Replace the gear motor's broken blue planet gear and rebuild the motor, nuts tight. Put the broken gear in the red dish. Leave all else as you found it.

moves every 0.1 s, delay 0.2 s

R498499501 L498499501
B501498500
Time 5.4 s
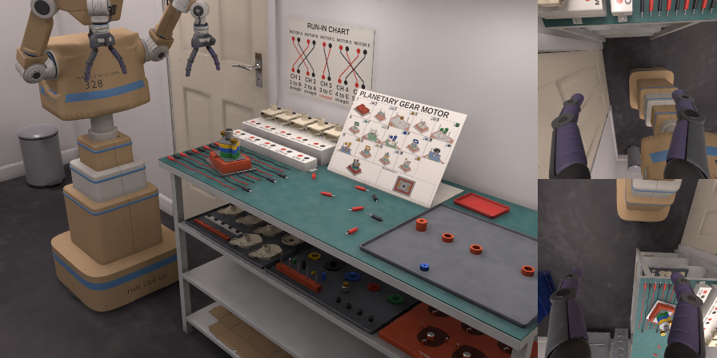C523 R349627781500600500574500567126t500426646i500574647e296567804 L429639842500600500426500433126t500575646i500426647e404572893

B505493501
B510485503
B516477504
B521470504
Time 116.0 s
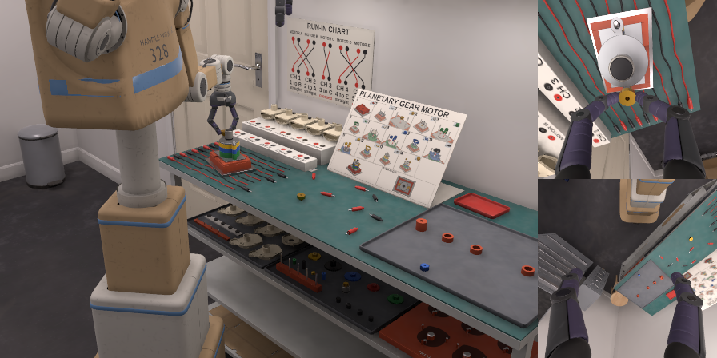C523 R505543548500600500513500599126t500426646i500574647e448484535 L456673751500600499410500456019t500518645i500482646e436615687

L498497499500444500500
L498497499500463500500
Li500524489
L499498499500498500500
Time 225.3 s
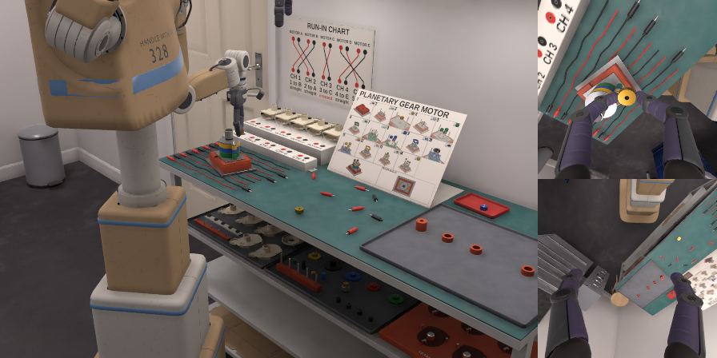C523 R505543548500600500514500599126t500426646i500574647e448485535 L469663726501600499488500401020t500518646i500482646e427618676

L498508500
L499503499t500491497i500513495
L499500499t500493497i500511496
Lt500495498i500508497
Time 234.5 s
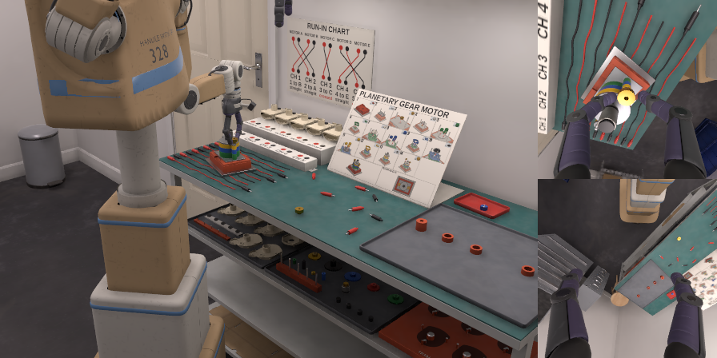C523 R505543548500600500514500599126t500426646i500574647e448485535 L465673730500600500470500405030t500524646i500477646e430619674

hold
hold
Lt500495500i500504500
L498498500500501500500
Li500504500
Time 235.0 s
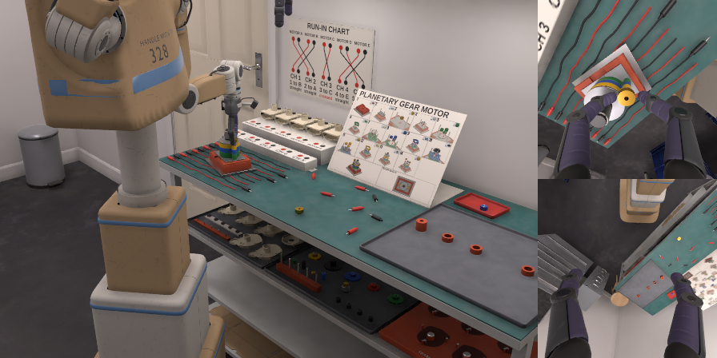C523 R505543548500600500514500599126t500426646i500574647e448485535 L465673730500600500490500400030t500524646i500477646e429619674

L499498500500504500500t500497499i500504499
L499499500500515500500t500489496i500515495
L499499500501529500500t500482492i500525489
L499498499501545500500t500482492i500524489
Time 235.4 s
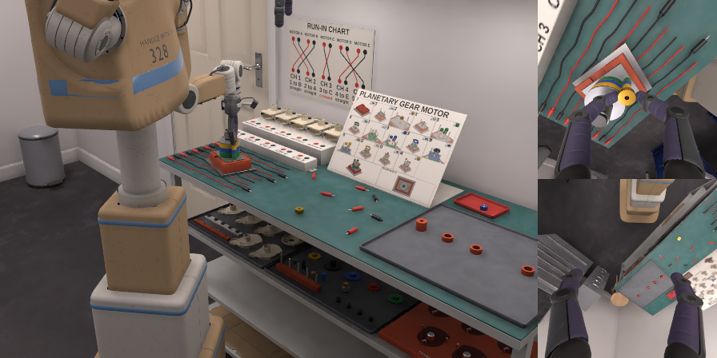C523 R505543548500600500514500599126t500426646i500574647e448485535 L465673731500600500488500401023t500520646i500480646e429619674

L499498499500556500500i500523490
L500498499500560501500t500484494i500522491
L500498499500561501500
L500498499500561500500i500521491
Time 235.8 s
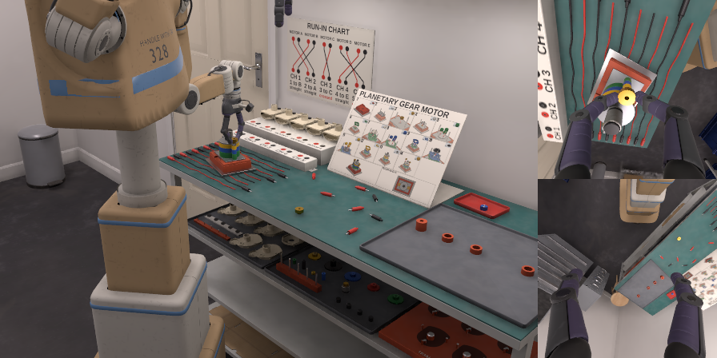C523 R505543548500600500514500599126t500426646i500574647e448485535 L465673731500600500435500424020t500518645i500482646e431619672

L500498499500562500500
L500498499500563501500t500485494i500520492
L500498499500559501500t500486495i500519493
L499498499500537500500i500518493
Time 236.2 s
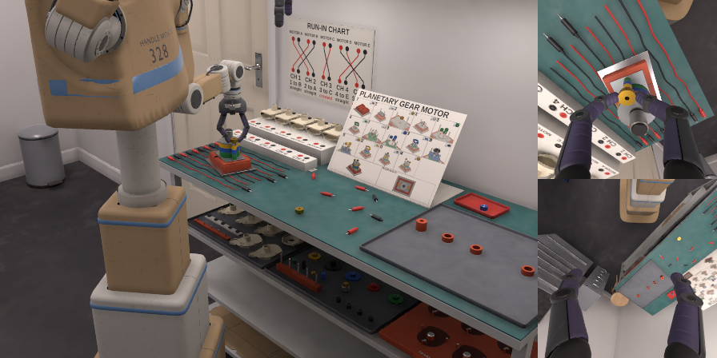C523 R505543548500600500514500599126t500426646i500574647e448485535 L465673731500600501400500502020t500518646i500482646e434619671

L499498499500513500500t500487495
Lt500489496i500514495
L499498499500500500500t500490497i500512496
Lt500494498i500506498
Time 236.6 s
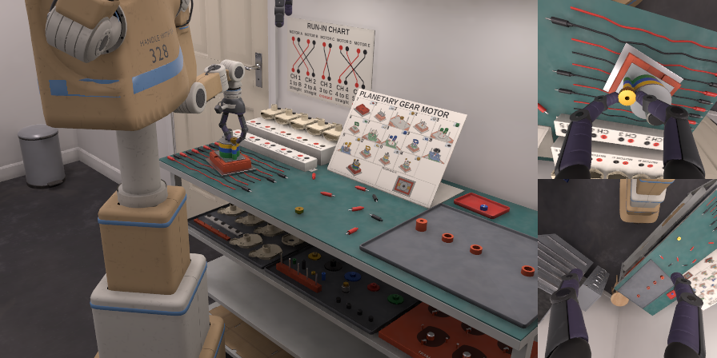C523 R505543548500600500514500599126t500426646i500574647e448485535 L466673731500600501417500555020t500518646i500482646e436619671

hold
Lt500495499i500505499
Lt500498500i500502500
L499498499500497500500t500501500i500499500
L499498499500485500500t500503500i500497500
L498499499500470499500t500503499
L498499499500454499500
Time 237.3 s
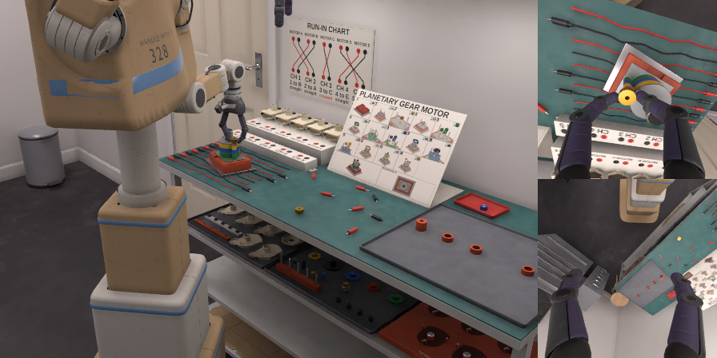C523 R505543548500600500514500599126t500426646i500574647e448485535 L466673731500600500416500554023t500520647i500480646e436619671

L498498499500445499500t500502500
L498498499500440500500i500499500
L499498499500438500500t500501500
L499499499500438499500i500499500
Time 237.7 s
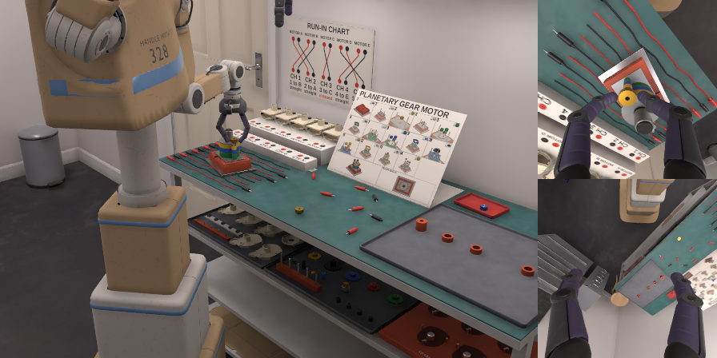C523 R505543548500600500514500599126t500426646i500574647e448485535 L465673731500600500400500497029t500523646i500478646e434619671

L499498499500438499500
L498498499500439500500
L498498499500442500500
L499499499501463500500
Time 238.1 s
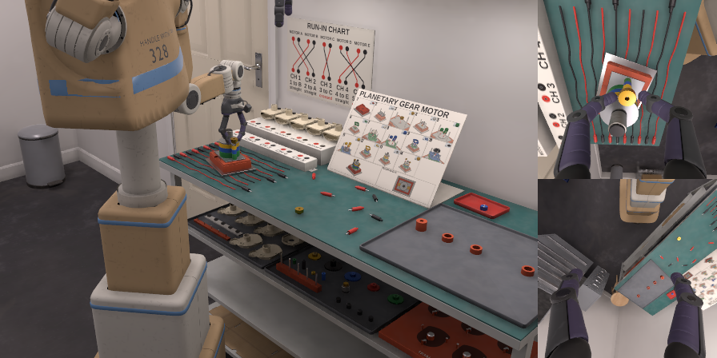C523 R505543548500600500514500599126t500426646i500574647e448485535 L465673731500600500439500421031t500524646i500477646e431619673

hold
L499498499500498499500
L499498499
hold
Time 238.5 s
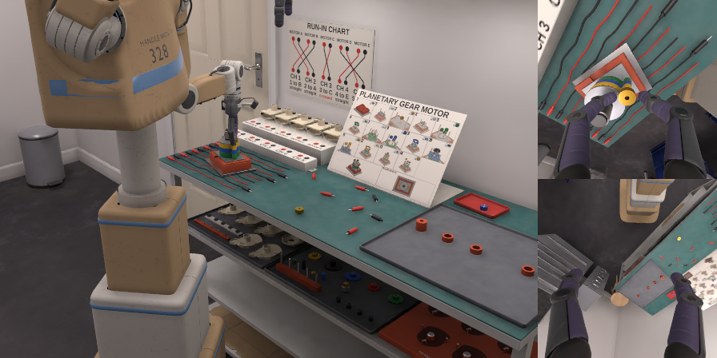C523 R505543548500600500514500599126t500426646i500574647e448485535 L465673731499600500491500400031t500524646i500477646e429619675

hold
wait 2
L498499500
hold
hold
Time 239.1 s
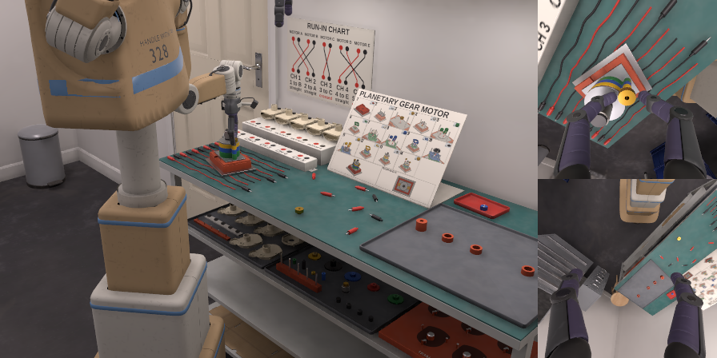C523 R505543548500600500514500599126t500426646i500574647e448485535 L465673731500600500491500400031t500524646i500477646e429619674

hold
Lt500495500i500505500
L499498499500501501500
L500498499500502501500t500498500i500502500
L499498499500504500500t500494498i500510497
L499498499500515499500t500488495i500518493
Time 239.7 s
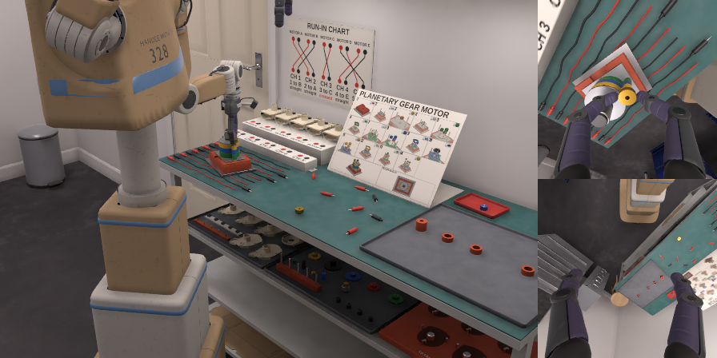C523 R505543548500600500514500599126t500426646i500574647e448485535 L465673731500600500490500401024t500521646i500480647e429619675

L500498499500528500500t500492497i500512496
L500498499500544500500t500492498i500512496
L500498499500555500500t500491497i500513495
L500498499500561500500t500489496i500516494
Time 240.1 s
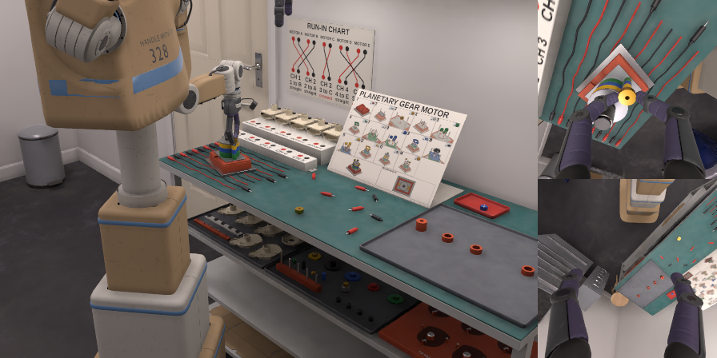C523 R505543548500600500514500599126t500426646i500574647e448485535 L465673731500600500469500405021t500519645i500482646e429619674

L500498499500562501500t500488496i500517494
L500498499500562501500t500487495i500519492
L500498499499562500500t500486495i500520492
L499498499499562500500
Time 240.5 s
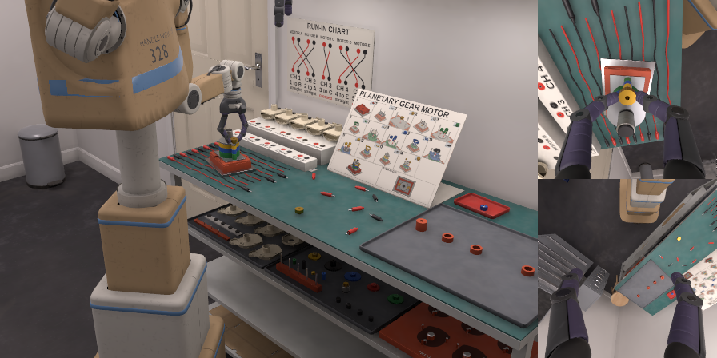C523 R505543548500600500514500599126t500426646i500574647e448485535 L465673731500600500409500459020t500519646i500482646e432619672

L499498499500559500500
L499498499500536500500t500487495i500518493
L499498499500513500500t500488496i500517494
Lt500489496i500516494
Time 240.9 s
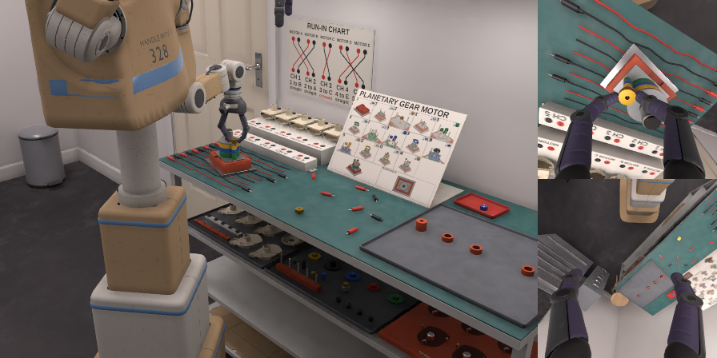C523 R505543548500600500514500599126t500426646i500574647e448485535 L466673731500600500411500545020t500519646i500482646e436619671

hold
Lt500492497i500512496
Lt500497499i500504499
L499498499500497500500t500501500i500499500
L499498499500485500500t500503500i500497500
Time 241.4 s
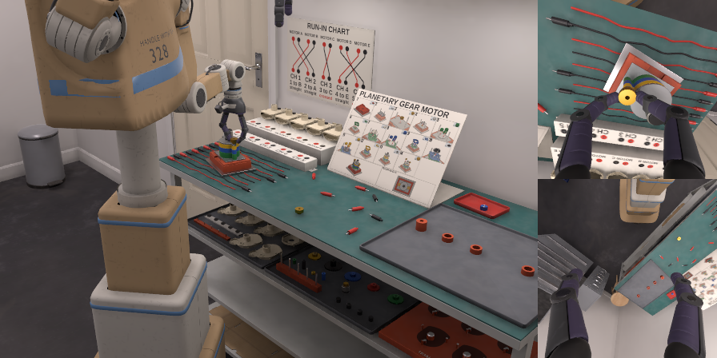C523 R505543548500600500514500599126t500426646i500574647e448485535 L466673731500600500416500555020t500519646i500482646e436619671

L499498499500470500500t500503500i500497500
L498499499500454500500
L498499499501445499500i500498500
L498498499501440499500t500501500
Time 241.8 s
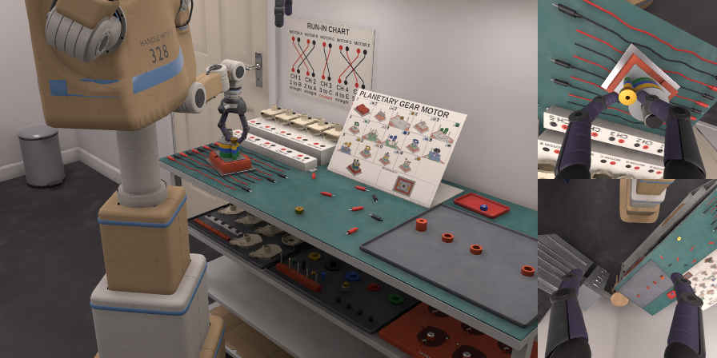C523 R505543548500600500514500599126t500426646i500574647e448485535 L466673731499600500406500535026t500522646i500479646e435619671

L499498499500438499500
L498499499500439500500i500499500
L498499499500437500500
L498498499501438500500
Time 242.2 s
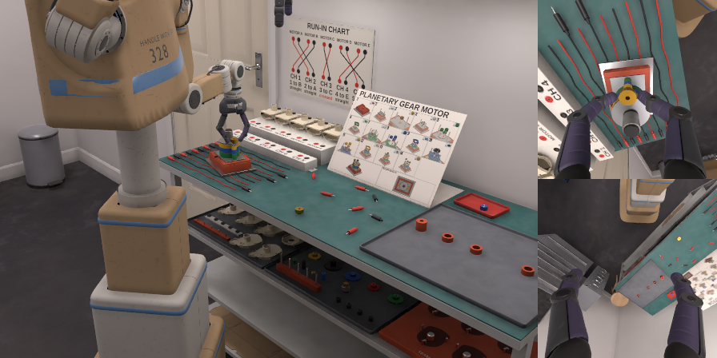C523 R505543548500600500514500599126t500426646i500574647e448485535 L466673731500600500411500455029t500523646i500477646e432619672

L499498499501443499500
L499498499500464499500
hold
L499498499500498500500
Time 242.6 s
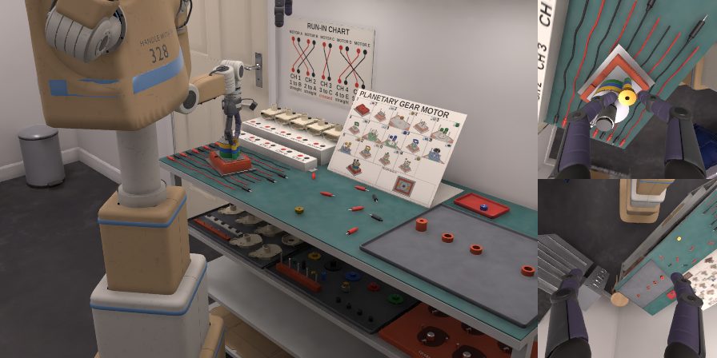C523 R505543548500600500514500599126t500426646i500574647e448485535 L465673731500600500479500402030t500524646i500477646e429619674

hold
hold
Lt500495500i500505500
L499499499500501499500
Lt500499500i500502500
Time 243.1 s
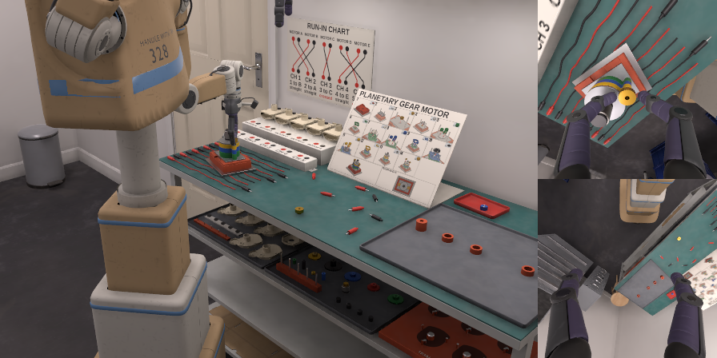C523 R505543548500600500514500599126t500426646i500574647e448485535 L465673731500600500491500400030t500524646i500477646e429619675

L499499499500504500500t500494498i500510497
L499499500500515500500t500486494i500521491
L499498500500529500500t500480492i500528487
L499498499501545500500t500482492i500525488
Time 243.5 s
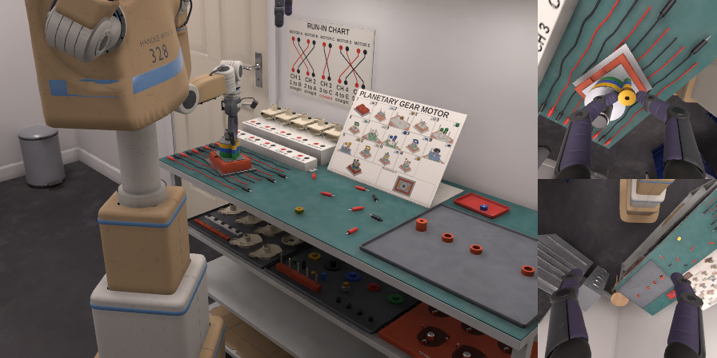C523 R505543548500600500514500599126t500426646i500574647e448485535 L465673731500600500488500401023t500520646i500480646e429619674

L499498499501555500500i500525489
L499498499500560500500t500483493i500524490
L500498500500561501500
L500498500500562501500t500484494i500524490
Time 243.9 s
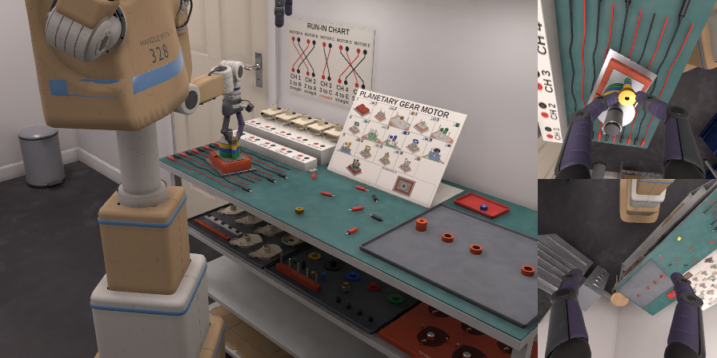C523 R505543548500600500514500599126t500426646i500574647e448485535 L465673731500600500435501424019t500518645i500482646e431619672

L500498499500562500500i500523490
L499498499500562500500t500485494i500521491
L499498500500557500500i500520492
L499498500500537500500t500486495i500519493
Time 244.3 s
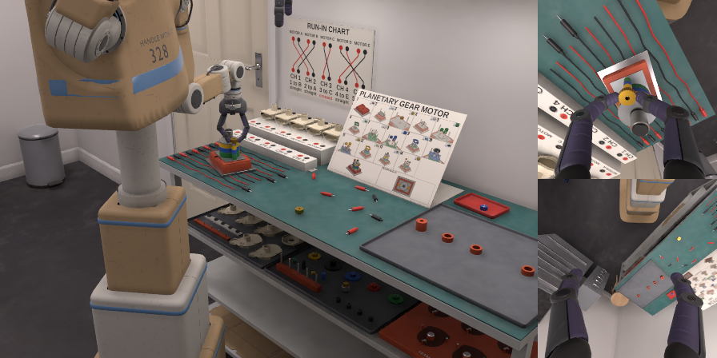C523 R505543548500600500514500599126t500426646i500574647e448485535 L466673731500600500400500503020t500519646i500482646e434619671

Lt500487495
Li500518493
Lt500488495
Lt500491497i500513495
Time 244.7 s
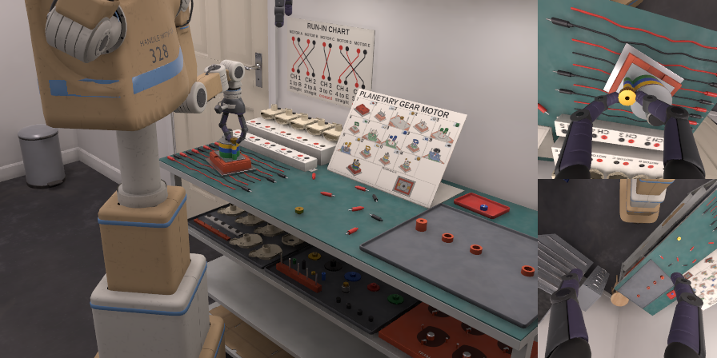C523 R505543548500600500514500599126t500426646i500574647e448485535 L466673731500600500417500555020t500518646i500482646e436619671

Lt500497499i500505499
L499499499500497500500t500501500i500499500
L499499499500485500500t500503500i500497500
L499499499500470500500t500503500i500497500
L498498499500455500500
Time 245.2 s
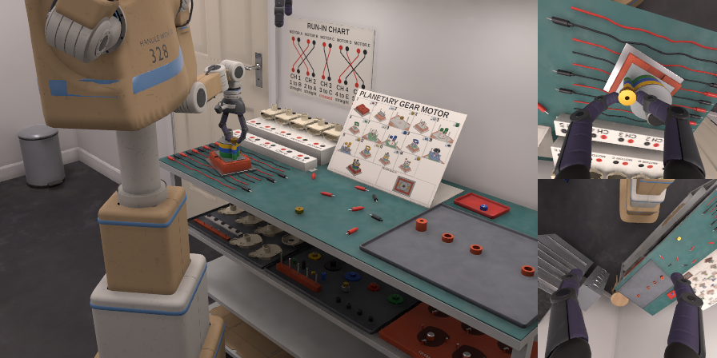C523 R505543548500600500514500599126t500426646i500574647e448485535 L466673731500600500416500554022t500520646i500481646e436619671

L498498499500444500500
L498498499500439499500t500501500i500499500
L499499498500438499500t500501500i500499500
L499499498500439500500i500499500
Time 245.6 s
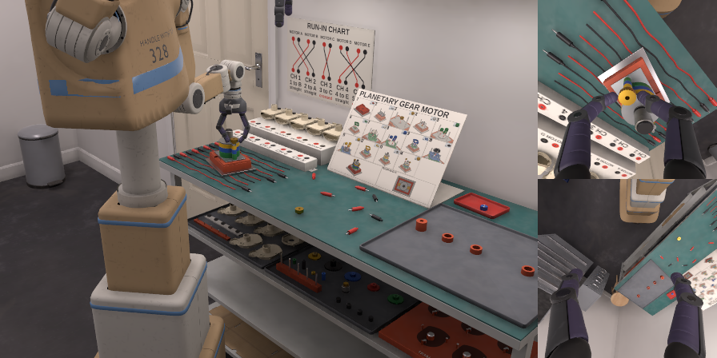C523 R505543548500600500514500599126t500426646i500574647e448485535 L465673731500600500400500497028t500523646i500478646e434619671

L498499499500439500500i500499500
L498498499500438500500
L498498499500443499500
L499498499501463499500
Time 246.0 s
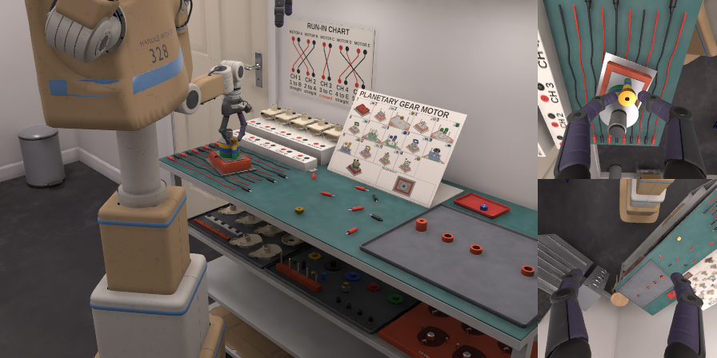C523 R505543548500600500514500599126t500426646i500574647e448485535 L465673731500600500440500420030t500523646i500477647e431619673

hold
L499498499500498500500
hold
Lt500495500i500505500
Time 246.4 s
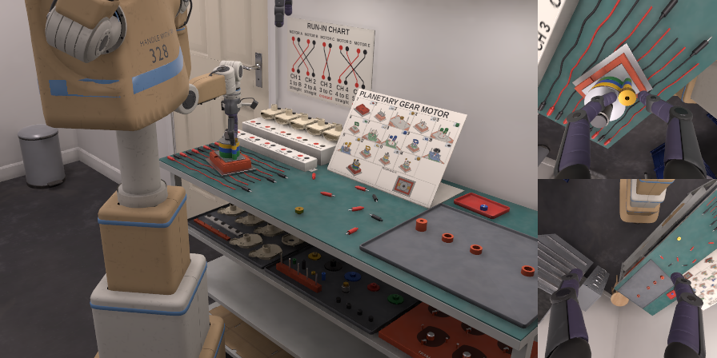C523 R505543548500600500514500599126t500426646i500574647e448485535 L465673731500600501491501400030t500524646i500477647e429619674

L499499500500501500500
L499498500500502501500t500499500i500502500
Lt500494498i500510497
L498498499500504500500t500485494i500522491
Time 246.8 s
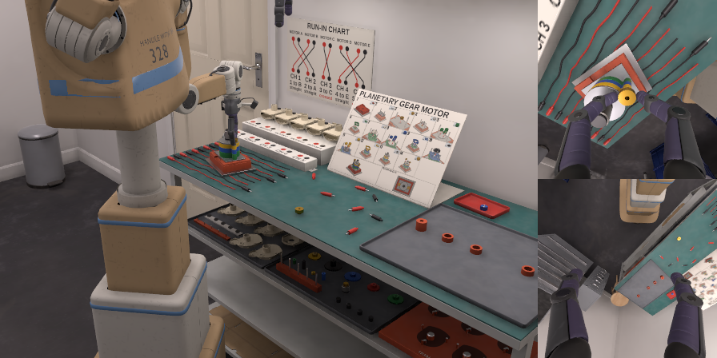C523 R505543548500600500514500599126t500426646i500574647e448485535 L465673731500600500491500400024t500520646i500480647e429619674

L499499499500515500500t500479491i500529486
L499498499500529500500t500482492i500526487
L499498499500545500500t500482493i500525489
L499498499499555500500t500483494i500524490
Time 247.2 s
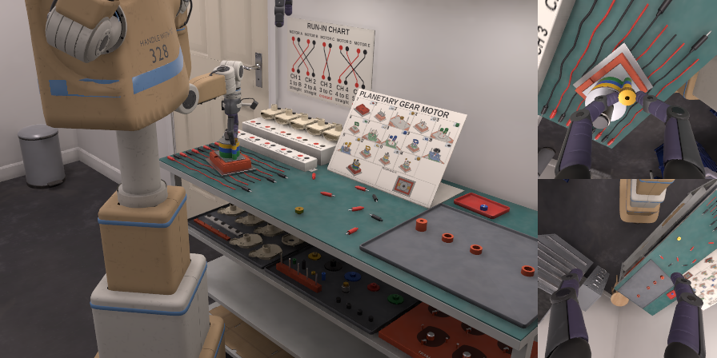C523 R505543548500600500514500599126t500426646i500574647e448485535 L465673731499600500481500402020t500519645i500482646e429619674

L500498499499561500500t500484494i500523490
L500498499500561500500t500485494i500522490
L500498499500562500500t500487495i500520492
L500498499500562500500t500488495i500518493
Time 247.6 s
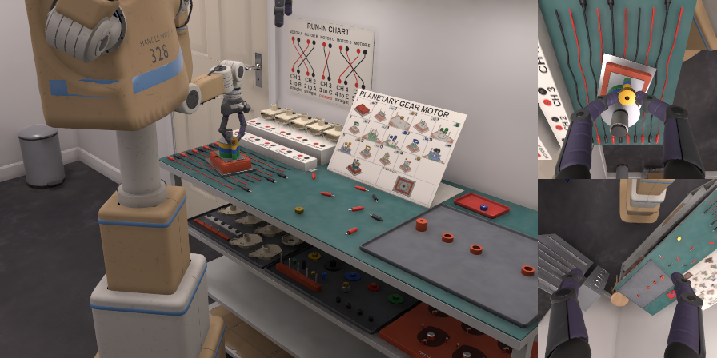C523 R505543548500600500514500599126t500426646i500574647e448485535 L465673731499600500420499440020t500518646i500482646e432619673

L500499499499562500500t500489496i500517494
L499499499499558500500i500516494
L499498499500536500500t500489496i500515494
L499498499500515500500
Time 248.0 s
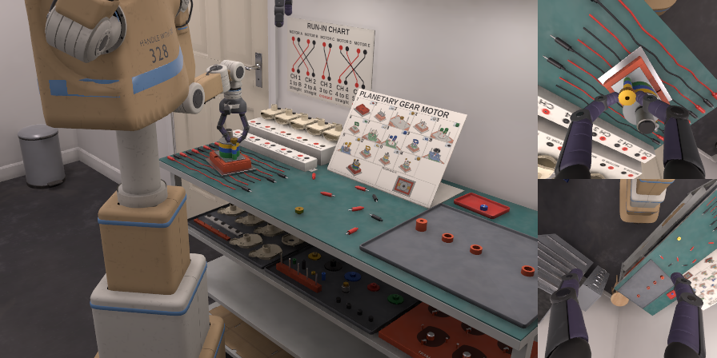C523 R505543548500600500514500599126t500426646i500574647e448485535 L466673731500600500403500526020t500519646i500482646e435619671

Lt500490496
Li500515495
Lt500492497i500511496
Lt500497499i500504499
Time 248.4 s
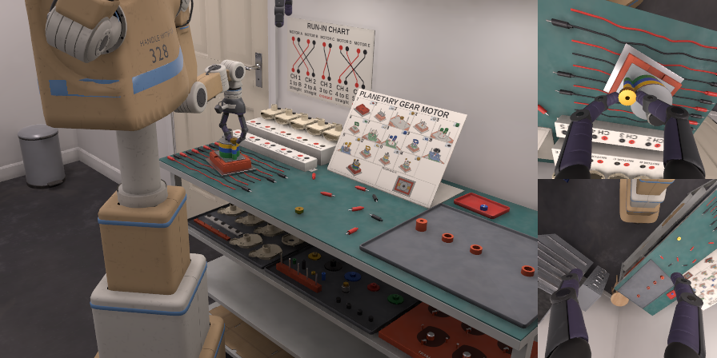C523 R505543548500600500514500599126t500426646i500574647e448485535 L466673731500600499417500556020t500519646i500482646e436619671

Lt500501500i500499500
Lt500503500i500497500
Lt500503500i500497500
hold
Li500498500
Lt500501500
L499499500500497500500
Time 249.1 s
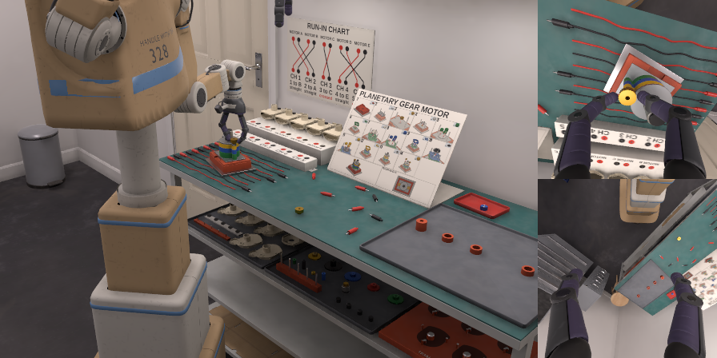C523 R505543548500600500514500599126t500426646i500574647e448485535 L466673731500600499417500555028t500523646i500478646e436619671

L499499500501485500500i500499500
L499498499501470500500
L498498498500454499500
L498498498500444499500
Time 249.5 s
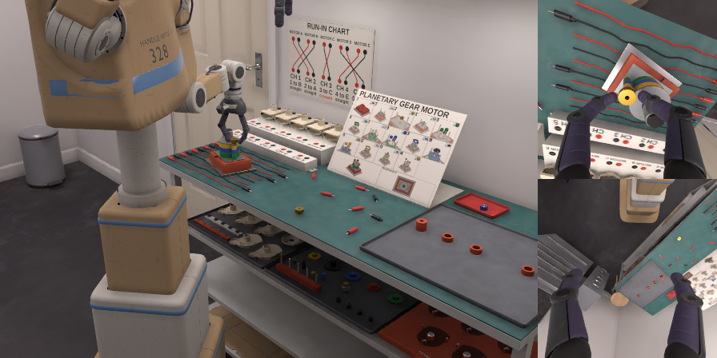C523 R505543548500600500514500599126t500426646i500574647e448485535 L466673731499600500410499543030t500524646i500477646e436619671

L498499499500440500500
L499499499500439500500
L499498499501438500500
L498498499501439500500
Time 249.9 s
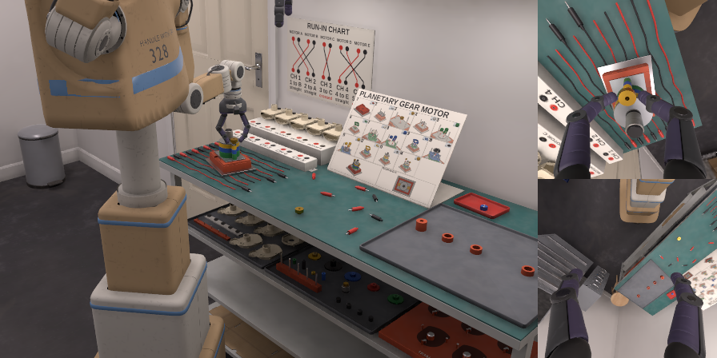C523 R505543548500600500514500599126t500426646i500574647e448485535 L465673731500600499407499464030t500524646i500477646e433619672

L498498499500438500500
L498498499500442499500
L499498499501464500500
L499499499501486500500
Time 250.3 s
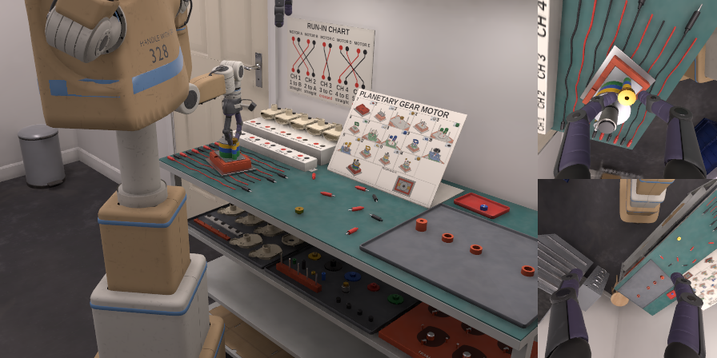C523 R505543548500600500514500599126t500426646i500574647e448485535 L465673731500600499469499405030t500524646i500477646e430619674

hold
hold
L499497500t500495500i500504500
L499497500500501499500
